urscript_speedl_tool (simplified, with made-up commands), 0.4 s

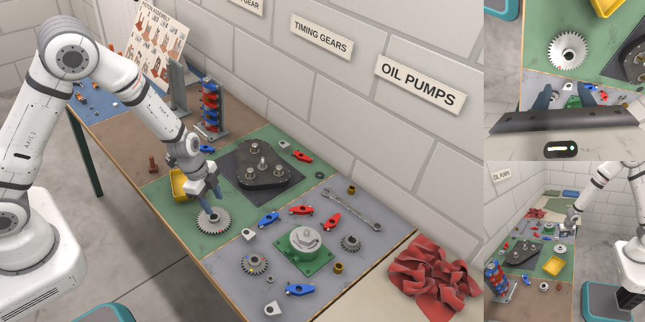R -71 883 773, 32 95 -6, 44 -9 89, 51. Base. Camera 1009, 1 68 73, 100 -1 0

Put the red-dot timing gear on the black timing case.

speedl(in_tool([0.046, 0.052, 0.102, 0.06, -0.02, -0.44]), a=5)
rq_move(138)
set_base([0.000, 0.000, 0.000])
